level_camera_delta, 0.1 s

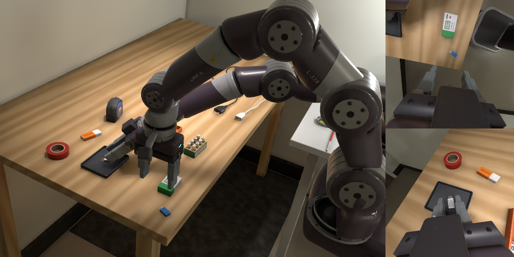R -153 698 904, -73 68 -4, -6 0 100, 28. L -15 604 710, 3 100 3, 90 -1 -44, 62. Camera 731, 6 55 83, 99 -11 0

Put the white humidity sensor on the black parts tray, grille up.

R519466504500500500500 L500500500
